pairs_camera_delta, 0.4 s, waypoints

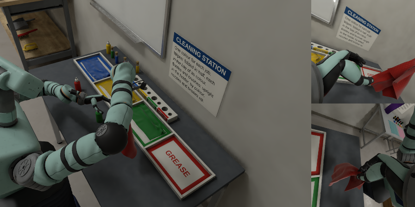R -133 60 1020, -3 46 89, -21 86 -46, 2, tips 12 32 105, 18 44 106, 3 49 105. L -230 27 1174, 66 69 -29, -71 45 -55, 44, tips 13 -11 104, 18 -67 105, 3 -68 105. Base. Camera 1066, 7 -73 -68

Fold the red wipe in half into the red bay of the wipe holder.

R: position x=-4 y=-3 z=+3 rotation rx=+2.0 ry=+14.0 rz=+8.9 grip=-2 thumb thumb_x=+1 thumb_y=+3 thumb_z=-1 index index_x=+0 index_y=-3 index_z=-1 | L: position x=+1 y=-4 z=-3 rotation rx=+0.1 ry=-0.3 rz=-0.9 grip=+1 thumb thumb_x=+0 thumb_y=+0 thumb_z=+0 index index_x=+0 index_y=+0 index_z=-1 middle middle_x=+0 middle_y=+0 middle_z=+0
